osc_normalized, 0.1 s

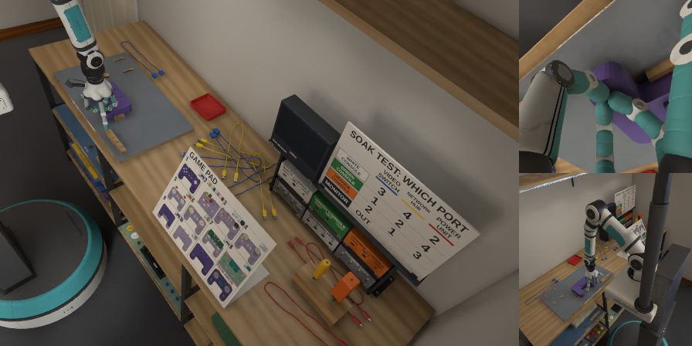R 462 16 869, 0 0 -100, 100 -4 0, 4, tips 0 -8 133, 102 -33 138, 7 8 133, -7 8 133, -102 -33 138. Base. Camera 40 -1109 1983, 51 37 -78, 73 -66 17

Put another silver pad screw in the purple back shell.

[0.000, 0.000, 0.000, 0.000, 0.000, 0.000, 1.00, 0.000, 0.000, 0.000, -0.011, 0.004, 0.006, 0.000, 0.000, 0.000, 0.000, 0.000, 0.000, 0.000, 0.000, 0.000, 0.000, 0.000, 0.000]
